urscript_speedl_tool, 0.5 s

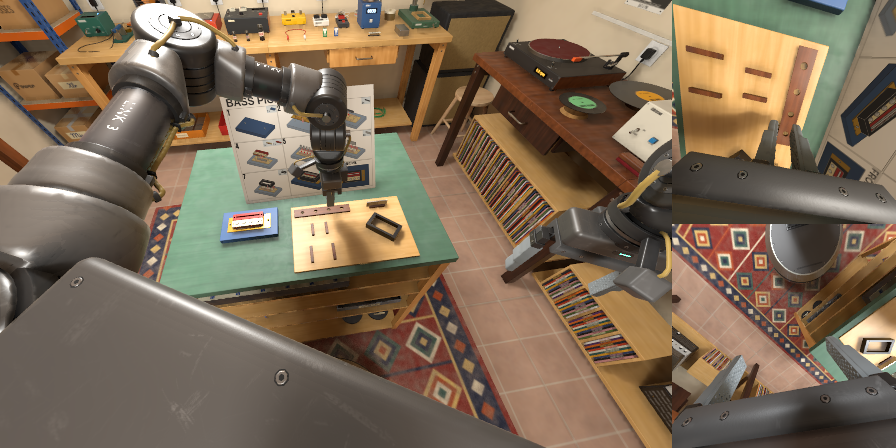R 343 359 161, 0 100 0, -94 0 35, 110. L -17 520 463, 0 100 0, -15 0 99, 18. Base. Head 21 54. Camera 595, 0 81 59, 100 0 0

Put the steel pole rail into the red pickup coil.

speedl(in_tool([0.000, 0.000, 0.000, 0.00, 0.00, 0.00]), a=5) # right
rq_move(0) # right
speedl(in_tool([-0.219, 0.017, 0.019, 0.00, 0.00, 0.00]), a=5) # left
rq_move(214) # left
set_base([0.000, 0.000, 0.000])
set_head([0.00, 0.00])
